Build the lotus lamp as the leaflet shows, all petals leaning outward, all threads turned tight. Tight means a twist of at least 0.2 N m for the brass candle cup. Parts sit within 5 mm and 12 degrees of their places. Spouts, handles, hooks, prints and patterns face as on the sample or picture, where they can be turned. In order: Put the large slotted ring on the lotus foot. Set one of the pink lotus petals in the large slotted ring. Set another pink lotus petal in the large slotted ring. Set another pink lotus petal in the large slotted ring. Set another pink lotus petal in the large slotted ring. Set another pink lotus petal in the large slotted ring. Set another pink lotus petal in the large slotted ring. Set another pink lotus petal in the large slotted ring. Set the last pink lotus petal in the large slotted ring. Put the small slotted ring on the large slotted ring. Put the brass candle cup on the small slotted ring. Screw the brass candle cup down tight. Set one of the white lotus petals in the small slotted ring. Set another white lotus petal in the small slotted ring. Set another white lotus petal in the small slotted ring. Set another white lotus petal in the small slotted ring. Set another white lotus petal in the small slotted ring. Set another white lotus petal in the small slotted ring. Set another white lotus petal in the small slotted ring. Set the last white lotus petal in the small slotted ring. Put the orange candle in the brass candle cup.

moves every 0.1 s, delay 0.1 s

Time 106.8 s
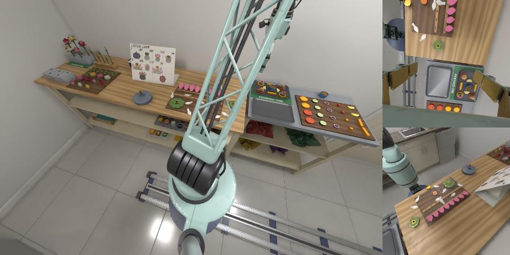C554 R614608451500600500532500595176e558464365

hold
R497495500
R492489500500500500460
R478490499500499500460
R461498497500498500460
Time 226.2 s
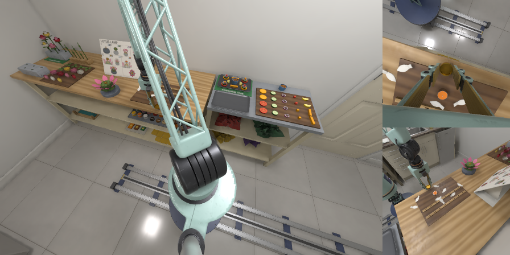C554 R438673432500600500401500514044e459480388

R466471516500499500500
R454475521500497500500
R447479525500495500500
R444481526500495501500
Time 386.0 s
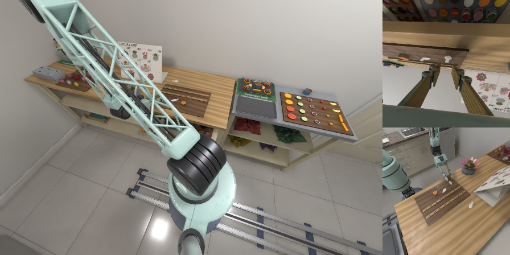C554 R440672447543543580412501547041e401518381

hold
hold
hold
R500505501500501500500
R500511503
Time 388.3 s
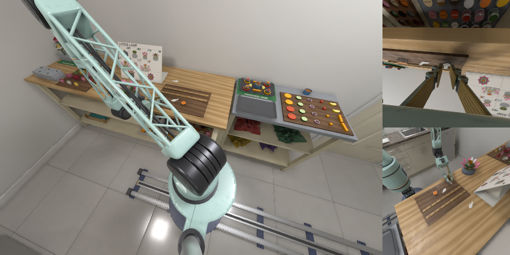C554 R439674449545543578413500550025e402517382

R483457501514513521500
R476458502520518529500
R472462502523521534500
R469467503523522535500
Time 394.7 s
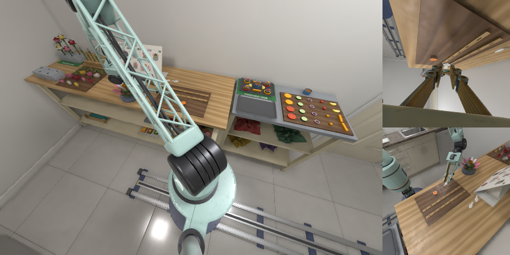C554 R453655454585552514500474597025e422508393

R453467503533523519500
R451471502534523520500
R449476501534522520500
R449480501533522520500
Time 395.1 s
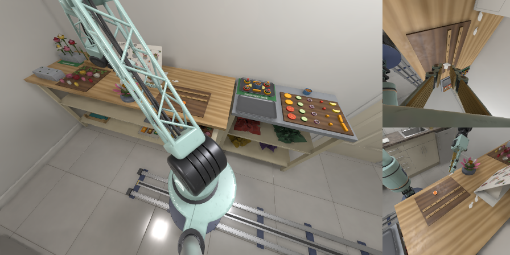C554 R433641455573566516541438567025e423495381

R449485501532521519500
R451489501530520518500
R451492501530519518500
R453495500529518517500
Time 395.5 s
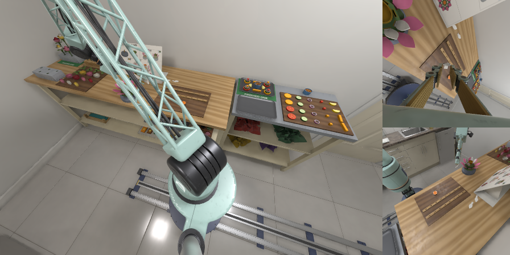C554 R412635456562573528572433518025e420490372

R454498500528517517500
R455502500527517516500
R456503500526517516500
R455506501526516515500
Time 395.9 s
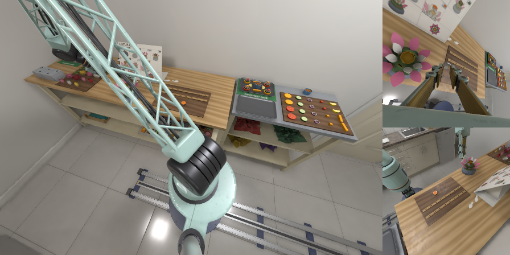C554 R391634456554572544584457467025e412492365

R455509501527516515500
R454515500526515514500
R451522501523513512500
R456529501517509509500
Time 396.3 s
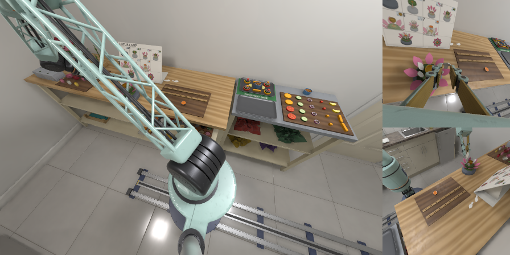C554 R374638456553565554579486440025e398503362

R469533501510505505500
R484529501505500503500
R494522501
R499515500
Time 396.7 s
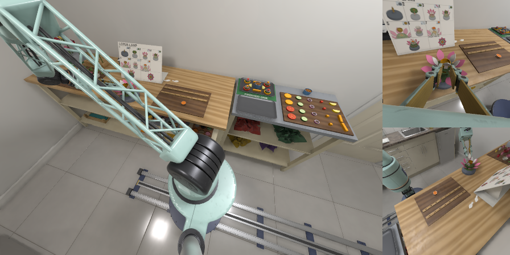C554 R362650457553561559575500434025e389516362

hold
hold
hold
hold
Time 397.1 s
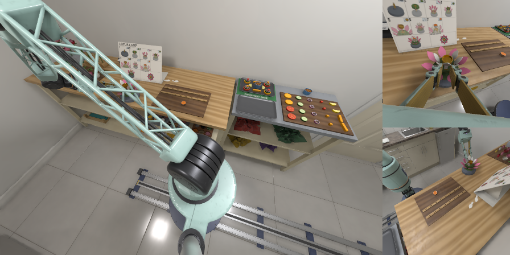C554 R362652457552561560576500435025e389516362

hold
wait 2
R500501500500501499500
R500503500501502498500
R500505500502502497500
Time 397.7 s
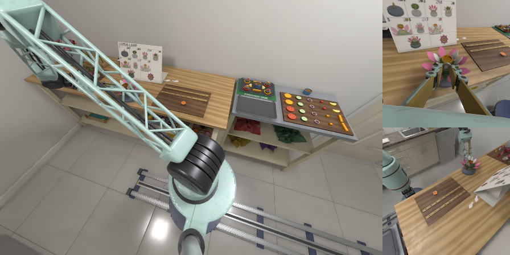C554 R362653457553561559575499434025e388517363

R500505500502501497500
R500505499
R500505500501500499500
R500505500
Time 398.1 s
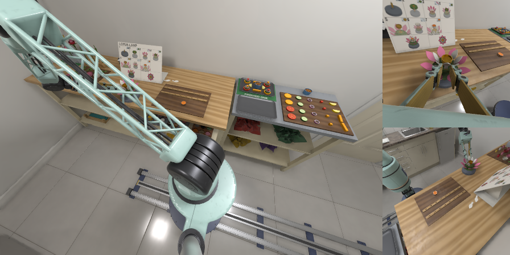C554 R362655457556558560574498433025e385521363

R500505500
R500505500
R500505500
R500504500
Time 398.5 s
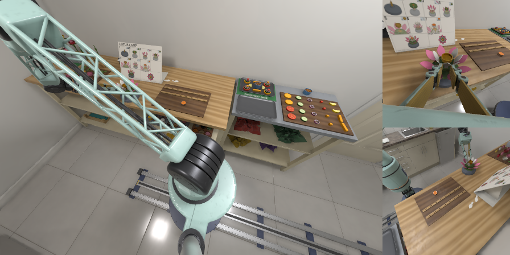C554 R362657457556558560574498433025e385523363

R500502500
R500501500
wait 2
R500501500499500500510
R500501500499500500507
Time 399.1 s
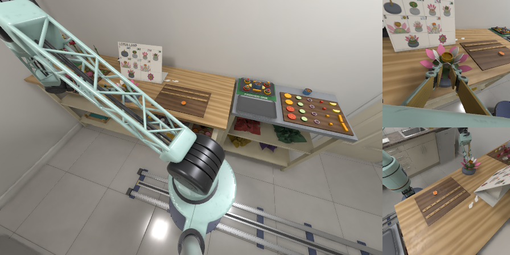C554 R362658457556558560574498433025e385523364

hold
hold
hold
hold
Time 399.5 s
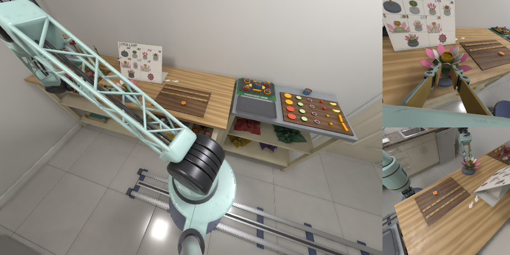C554 R362658457556558559574498433033e385523364

R498497498
R495491494
R493484489
R494476486
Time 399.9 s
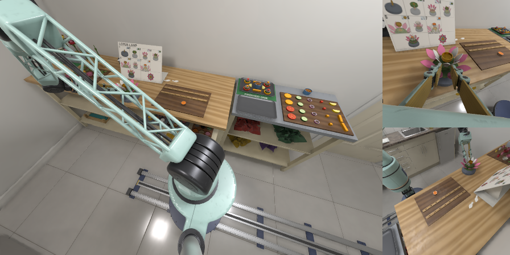C554 R361654454556558559574498433033e385521361

R506470486497498498507
R527467490490494495500
R544470495483490491500
R550478499476487487500
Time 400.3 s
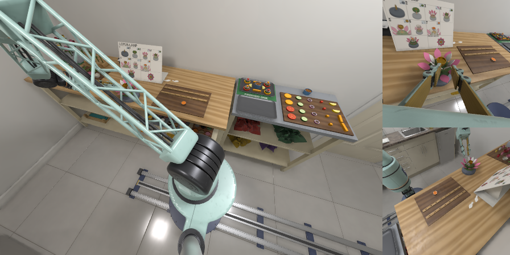C554 R369642450554561557579485441040e394505358

R548485500472485484500
R547491502471484483500
R546493503471484484500
R545497503472484484500
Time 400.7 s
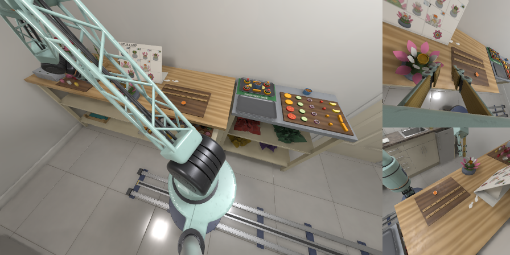C554 R389637450556570545583450475040e408494362

R545499503472484484500
R546501503471484483500
R546503504471484483500
R546505504471483483500
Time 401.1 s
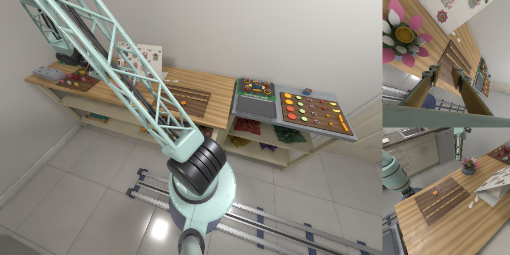C554 R408637451562572531570431520040e416492370

R548508503470482482500
R549511503469481481500
R550515503467480480500
R551519503466479480500
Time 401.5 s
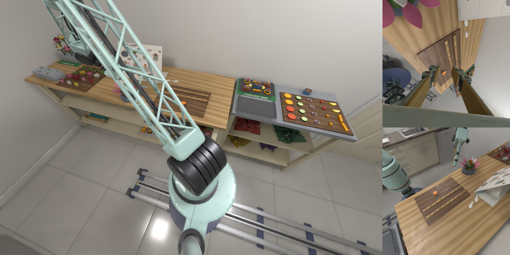C554 R429642452573566518540438567040e420497380

R551523503466478479500
R550527502466478479500
R548532502468479480500
R546537502470481482500
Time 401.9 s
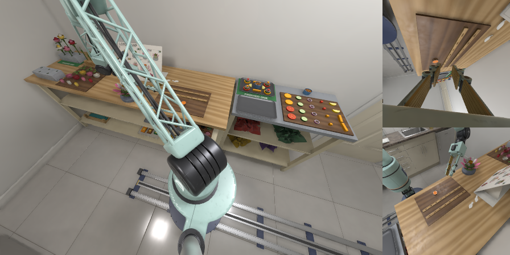C554 R450653453585552513500475597040e419510392

R540540501477485486500
R531541501486490491500
R520533500494495496500
R510525501
